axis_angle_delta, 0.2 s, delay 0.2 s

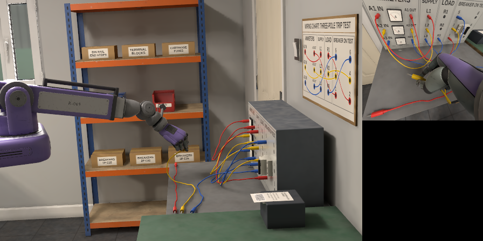R 684 57 914, 36 38 -85, 61 -79 -9, 0, tips 16 38 122, 16 61 122, 7 33 71, -8 29 65, -17 31 57. Base. Camera 26 -1797 1391, 33 93 -18, 94 -34 -5

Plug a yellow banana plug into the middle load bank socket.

position: -0.1 -9.5 3.4; rotation: 0.06 0.06 -1.00 19.1; thumb: 0.1 1.6 -0.6; index: 0.2 -1.5 -0.4; middle: 0.0 0.0 0.0; ring: 0.0 0.0 -0.2; little: 0.1 0.0 0.0
base: 0.0 0.0 0.0
